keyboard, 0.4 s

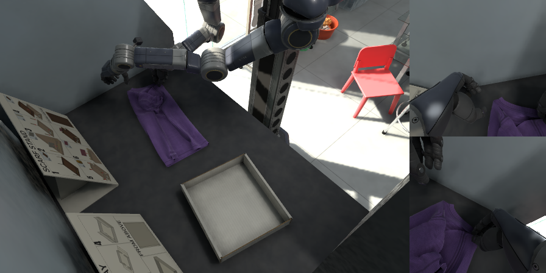R -245 960 974, -17 98 -13, -62 0 79, 0, tips 15 40 124, 22 51 125, 5 52 125, -13 47 122, -28 49 109. L -373 864 904, 5 99 16, 87 3 -49, 36, tips 15 -21 124, 21 -72 125, 4 -73 125, -13 -73 122, -28 -75 109. Base. Camera 1738, -3 82 58, 100 4 0

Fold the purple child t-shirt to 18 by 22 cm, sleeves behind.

R> d1 r7 s1 k1 q7 j1 thumb 0 -1 2 index 0 1 1 L> d1 f13 w5 k1 e1
